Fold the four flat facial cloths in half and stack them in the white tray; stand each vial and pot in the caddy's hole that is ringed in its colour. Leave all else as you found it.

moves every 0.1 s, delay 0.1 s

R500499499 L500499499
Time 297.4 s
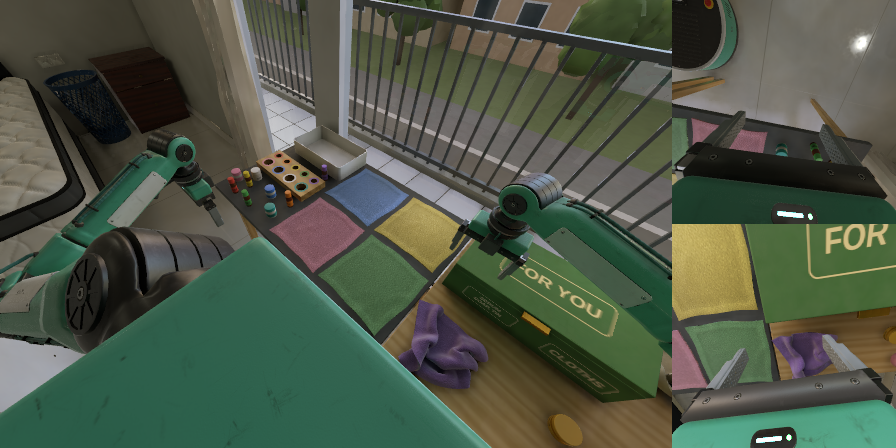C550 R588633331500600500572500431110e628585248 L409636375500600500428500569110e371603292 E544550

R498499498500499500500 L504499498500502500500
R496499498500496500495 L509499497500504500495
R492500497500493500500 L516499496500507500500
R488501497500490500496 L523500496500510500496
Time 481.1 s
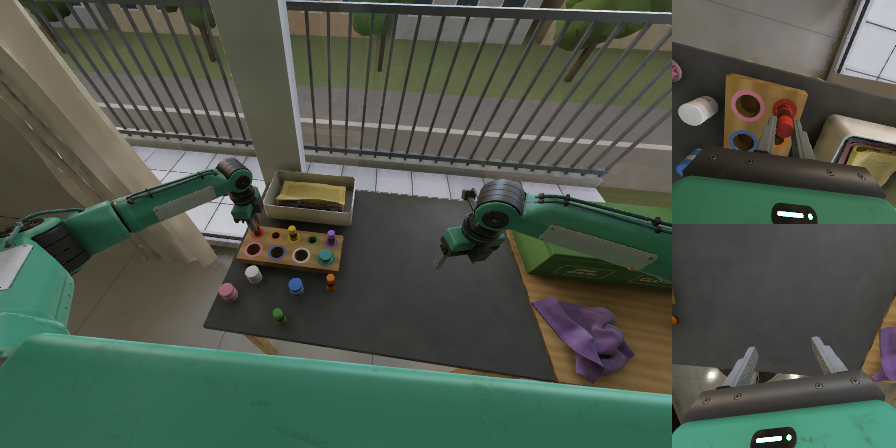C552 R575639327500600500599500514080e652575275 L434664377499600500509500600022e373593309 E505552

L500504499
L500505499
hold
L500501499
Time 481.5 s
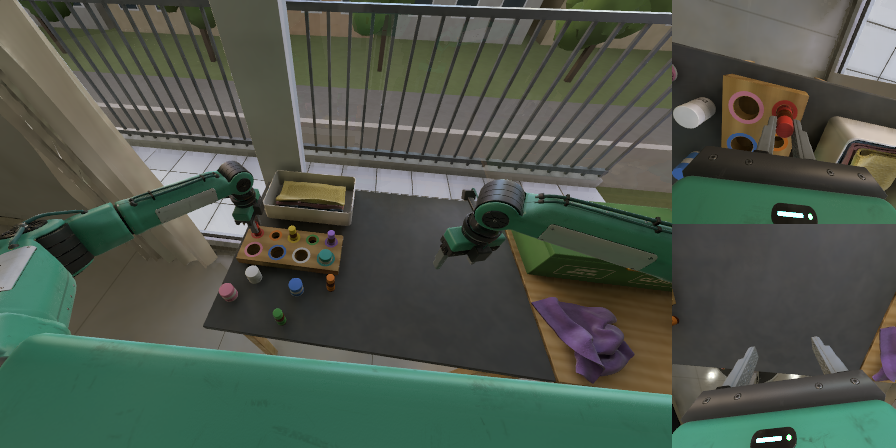C552 R575639327500600500599500514080e652575275 L435666377499600500509500600022e373594308 E505552

hold
hold
L500501500500500499515
hold
hold
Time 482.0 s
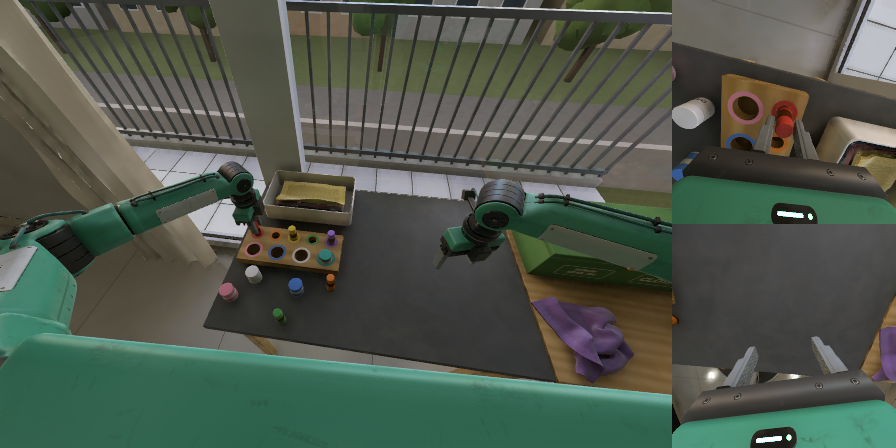C552 R575639327500600500599500514080e652575275 L435667377500600500509500600037e373594309 E505552

hold
L499496498
L499493498
L500489499
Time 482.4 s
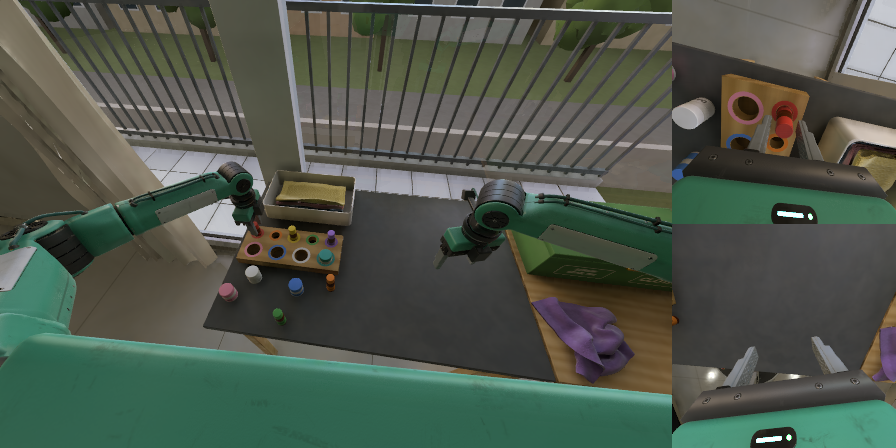C552 R575639327500600500599500514080e652575275 L434666377500600500509500600037e373594308 E505552

L501486500
L500484500
L500483499
L500484499
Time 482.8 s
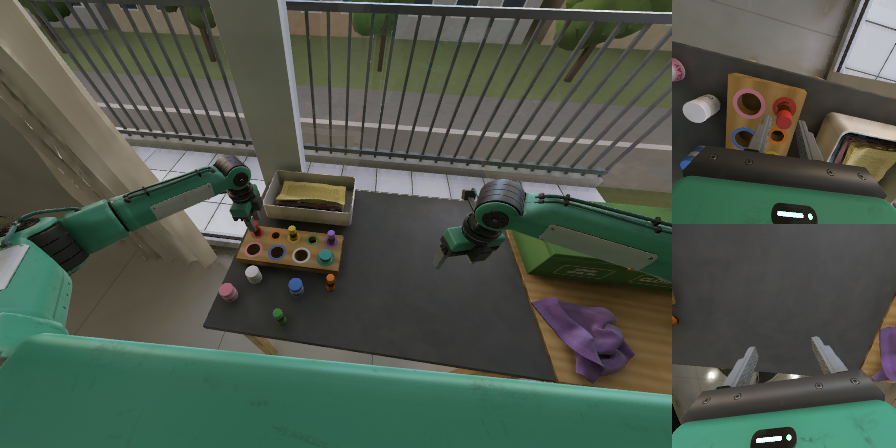C552 R575639327500600500599500514080e652575275 L434660377500600500509500600037e372593308 E505552

L500488499
L499493499
hold
hold
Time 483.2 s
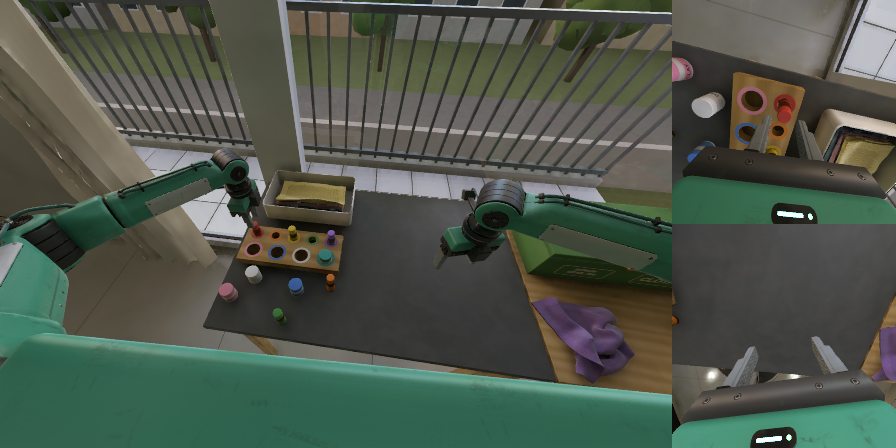C552 R575639327500600500599500514080e652575275 L434656377500600500509500600037e371591308 E505552

hold
L502499494
L505499488
L507499482
L509499477
